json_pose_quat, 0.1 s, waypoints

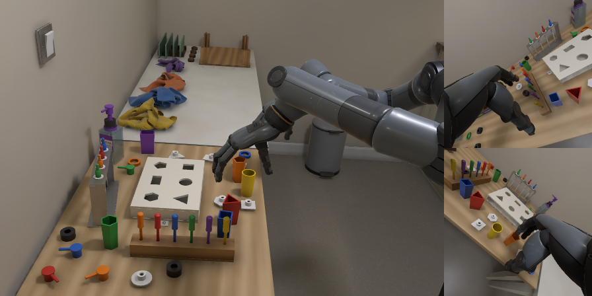R 482 -350 178, -1 0 -100, 100 0 -1, 66, tips 17 5 124, 27 87 125, 6 88 125, -13 40 67. L 631 -15 256, 0 0 -100, -100 0 0, 96, tips 17 13 122, 29 -106 123, 6 -107 125, -18 -107 121. Base. Camera 793 831 764, -11 -88 -47, -99 10 6
{"right": {"position": [0.482, -0.350, 0.178], "rotation": [0.002, -0.706, -0.708, 0.004], "gripper": 0.066, "thumb": [0.017, 0.005, 0.124], "index": [0.027, 0.087, 0.125], "middle": [0.006, 0.088, 0.125], "ring": [-0.013, 0.040, 0.067]}, "left": {"position": [0.631, -0.015, 0.256], "rotation": [0.000, -0.707, 0.707, 0.000], "gripper": 0.096, "thumb": [0.017, 0.013, 0.122], "index": [0.029, -0.106, 0.123], "middle": [0.006, -0.107, 0.125], "ring": [-0.018, -0.107, 0.121]}, "base": [0.000, 0.000, 0.000]}

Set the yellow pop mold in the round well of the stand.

{"right": {"position": [0.535, -0.313, 0.143], "rotation": [-0.001, -0.706, -0.708, -0.001], "gripper": 0.056, "thumb": [0.017, 0.011, 0.124], "index": [0.027, 0.084, 0.125], "middle": [0.006, 0.085, 0.125]}, "left": {"position": [0.630, -0.014, 0.257]}}
